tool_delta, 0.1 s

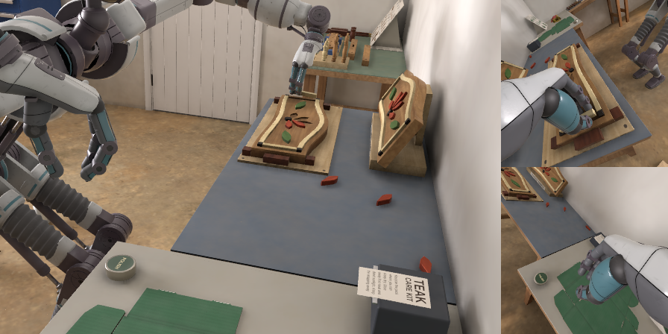R -238 336 667, 0 100 1, 97 0 23, 23, tips 21 36 154, 34 79 155, 9 80 155. L 194 536 1752, -8 100 2, 22 0 98, 9, tips 21 -42 154, 33 -71 155, 9 -72 154. Camera 609, 3 44 90, 100 -6 0

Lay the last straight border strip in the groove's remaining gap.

R500500500t500500500m500500500 L501500503500500498491t501492498i499504499m500503499
